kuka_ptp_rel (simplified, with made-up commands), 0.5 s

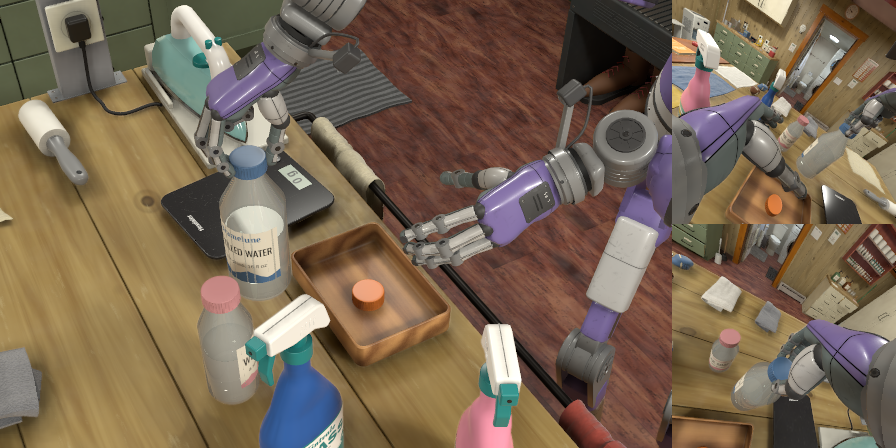R joints 138 57 -118 87 70 -74 72, 583 -400 262, -1 -1 -100, 75 -66 0, 34, tips 15 23 124, 24 71 125, 5 72 125, -10 44 55. L joints 89 15 -85 107 8 -55 143, 499 -204 223, 16 -89 -42, -98 -17 0, 96, tips 15 12 123, 21 -106 124, 4 -106 125, -12 -107 122. Torso joints 478. Camera 1203 178 917, -60 -44 -67, -58 81 -2

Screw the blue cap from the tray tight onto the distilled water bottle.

R: PTP_REL {A1 -1.36, A2 11.17, A3 6.44, A4 3.89, A5 26.42, A6 14.59, A7 -64.59}
R: GRIP(18.8)
L: PTP_REL {A1 0.07, A2 0.03, A3 0.03, A4 -0.01, A5 0.07, A6 0.04, A7 -0.03}
